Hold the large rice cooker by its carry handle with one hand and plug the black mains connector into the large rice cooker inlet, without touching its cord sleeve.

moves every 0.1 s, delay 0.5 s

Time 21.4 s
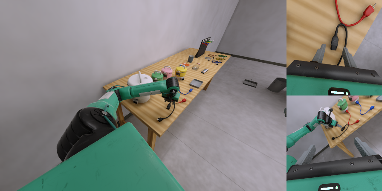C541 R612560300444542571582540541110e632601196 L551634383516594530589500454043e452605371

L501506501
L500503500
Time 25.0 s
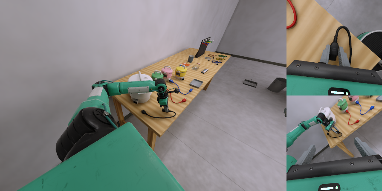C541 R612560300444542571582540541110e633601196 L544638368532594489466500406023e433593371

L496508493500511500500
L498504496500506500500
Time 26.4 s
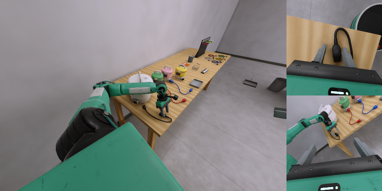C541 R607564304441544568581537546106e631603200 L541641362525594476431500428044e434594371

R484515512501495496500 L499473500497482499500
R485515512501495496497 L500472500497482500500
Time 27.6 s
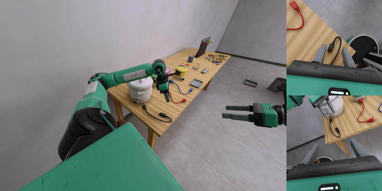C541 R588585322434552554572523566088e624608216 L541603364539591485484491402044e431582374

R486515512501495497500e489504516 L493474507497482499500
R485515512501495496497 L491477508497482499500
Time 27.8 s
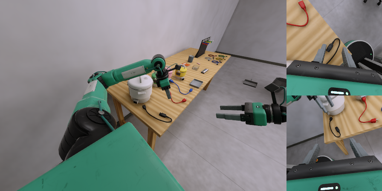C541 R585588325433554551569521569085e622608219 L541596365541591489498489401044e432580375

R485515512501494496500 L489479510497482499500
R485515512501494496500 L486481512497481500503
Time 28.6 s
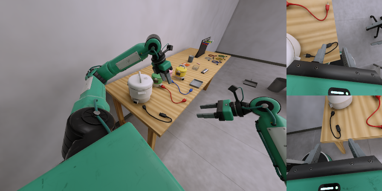C541 R573602336432560541559513580077e615609231 L534576373544590503549479415047e428572374

R486515512501494496500 L473497525497482499500
R485515512501495496495 L472498525497481499504
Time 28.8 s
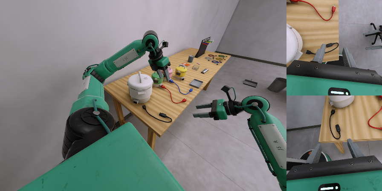C541 R570606339432562538556511582072e613609234 L530573377544589506559476423047e424570373

R486515512500495496500 L472498525497481500500
R486515512500495496497 L473498525497482500500
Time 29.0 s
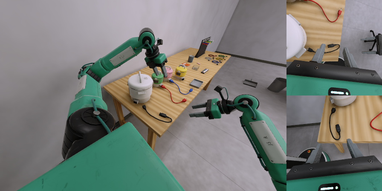C541 R567609342432564536553509584069e611609237 L525571381544589510569474433050e419567371

R487515513501495496500 L473498525497482500500
R486515512501494496500 L472498525497481499503
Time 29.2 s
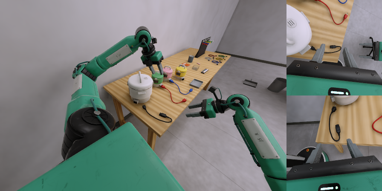C541 R564612345432565533550508586069e609608241 L520571387542590514577472443050e413564368

R486514512501494496500 L472498525497481499500
R486515512501495496495 L471498524497482500500
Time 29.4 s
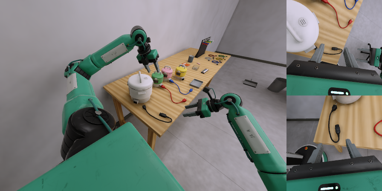C541 R561616348433567531546506588064e607607244 L514571392541590517584470455054e408560364

R486515512501495497500 L472498524497482500500e493495494
R487514512501495497500 L474498523498482500500
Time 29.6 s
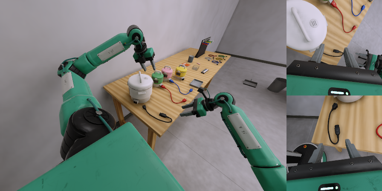C541 R558619351433569528543505590061e604607247 L508571398538590520589469467054e405557362

R490511509501496497500 L479498518498486500500
R493506505500498498500 L486498511499491500503
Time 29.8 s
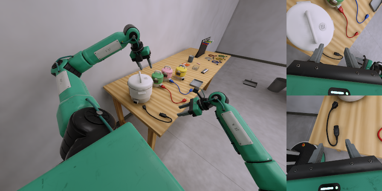C541 R555623353434571526539503592061e601605251 L503571404536591523593468481057e401554359

R497502502500499499500 L493498504
L498498500500498500500
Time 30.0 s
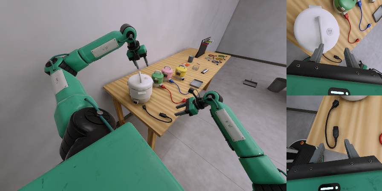C541 R553626356435572524536502593056e598605254 L497571409533591525594468494057e399552357

hold
hold
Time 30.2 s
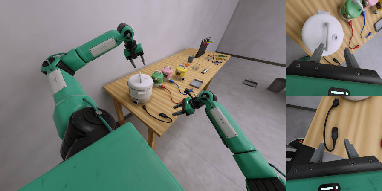C541 R550630359436573521532501595056e595604256 L491571414530592527594468507057e398551356

hold
hold
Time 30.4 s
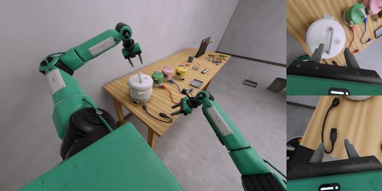C541 R549631360436574520531500595056e594603257 L489570416528592528594467512060e398551355

hold
R500499498
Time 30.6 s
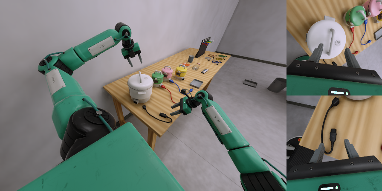C541 R549631360436574520531500595056e594603258 L489570417528592528594467513060e398551356

R500498497
L500499497
hold
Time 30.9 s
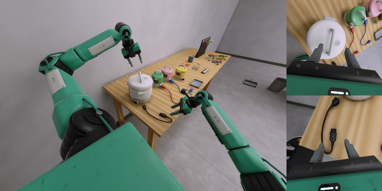C541 R549631360436574520531500595056e594603258 L489570417528592528594467513060e398551356

L500498498
hold
R499500498500500500497 L500500499500501500497
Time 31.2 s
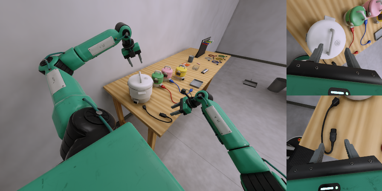C541 R549631360436574520531500595056e594603257 L489570417528592528594467513060e398551356

R496503498500503500500 L502505500
R492508498500506500492e497511496 L503513501499501501493
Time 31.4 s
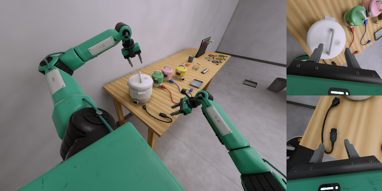C541 R549631360436574520531500595056e594603257 L489571416528592528594468513060e398551355

R488514499501511500500e496519492 L506524503498501502500
R484520500501514500496 L508533505498502503493
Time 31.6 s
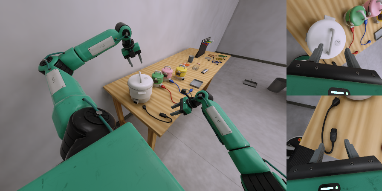C541 R549631360436574520531500595056e594603257 L489570416528592528594467513060e398551356

R484520500500511500500 L509535506498502503500
R486516501500505500497 L508533506498502503495
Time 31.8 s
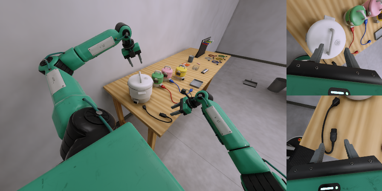C541 R548632360437574522533500594047e594604257 L490572417528592527594468512050e398551356

R488513503 L507528505
R489512504 L506524504
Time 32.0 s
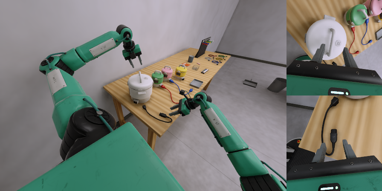C541 R546634360438574526539500592047e594608255 L490576418527593526594469512050e399552357

R492509503 L504516502
R494506501 L503510501
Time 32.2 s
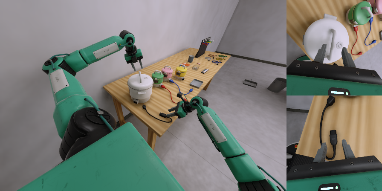C541 R542639360441574531547500588043e593612253 L492584419525594524595471511043e401553358

R497502500 L502504500
L501500499500500500497
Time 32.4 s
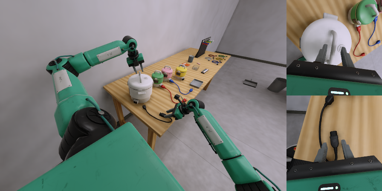C541 R540642361441574532548500588040e591613253 L494590421524594522596473510038e402555360

hold
R500499499500501500460 L499498498500500500465
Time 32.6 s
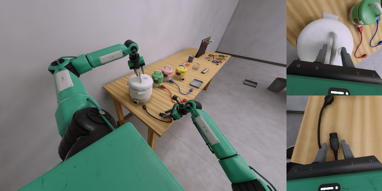C541 R538644362441574532548500588040e589613254 L495595421524594522596473510038e403556360

hold
hold
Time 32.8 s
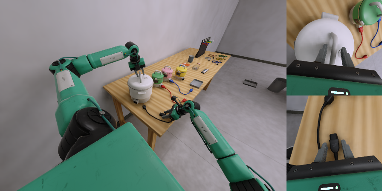C541 R537645362441574532548500588040e589614254 L496596422524594523596473510038e403556360

L501498499
hold
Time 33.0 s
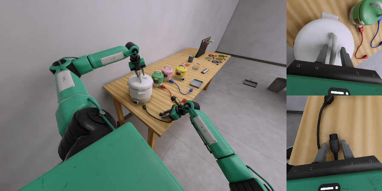C541 R537645362441574532548500588040e589614254 L496596422524594522596473510035e403556360

hold
R500498499 L501498503501497500500
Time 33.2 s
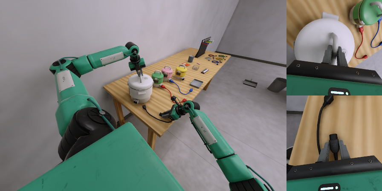C541 R537645363441574532548500587024e589614254 L495596422524594522596473510014e403556360

R500496499 L501497508501493500500
R500494499 L502497514501488500500
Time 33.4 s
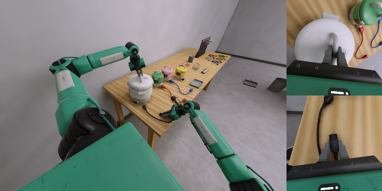C541 R537645363441574532548500587023e589614254 L495596422524594522596473510014e403556360

R500493499500501500500 L502496516501484500500
R499492500500502500500 L502496514501482500500
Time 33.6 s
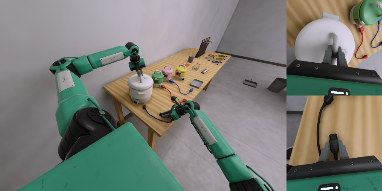C541 R537645363441574532548500587023e589614254 L495596422524594522596473510014e404556360

R499492500501503500500 L503496509500482499500
R499492500501504500500 L503496504500482499500
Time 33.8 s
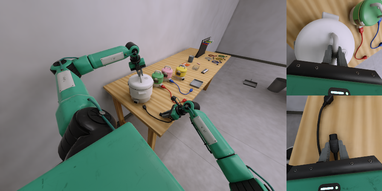C541 R537645363441574532549500587023e589614254 L496596423523594523595473515014e405557361

R500493501500505500500 L504496500500481499500
R499495502500506500500 L506496496500481500500
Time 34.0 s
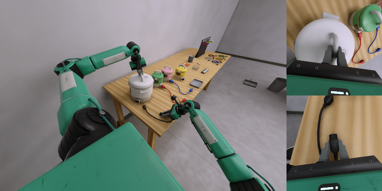C541 R537643363442574533549500587023e589613254 L496596427520594526593473525014e407560363

R499497503501508500500 L507496492501482500500
R499498504501509500500 L508496487501482500500
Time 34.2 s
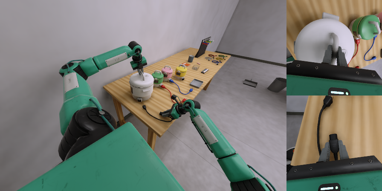C541 R537642363442574534551500586023e589613254 L497596429516594529589473538014e410563365

R500498504501510500500 L509496483501482500500
R499498504501511501500 L511496478500482499500
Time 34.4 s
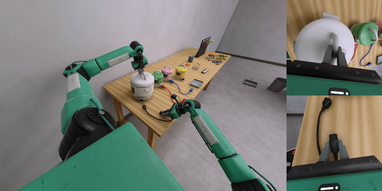C541 R537641363443574536554500584023e590613254 L497596430512594531583473549014e412565366

R500499504501511501500 L513496474500483499500
R500499505500511500500 L514496471500486499500
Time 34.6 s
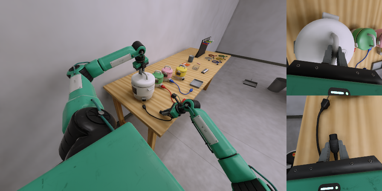C541 R537640364446574539558500581023e590613253 L499596429508594532575473560014e415567368

R500498505500511500500e493504501 L515496470500488499500
R499498504501511500500 L514497469500491499500
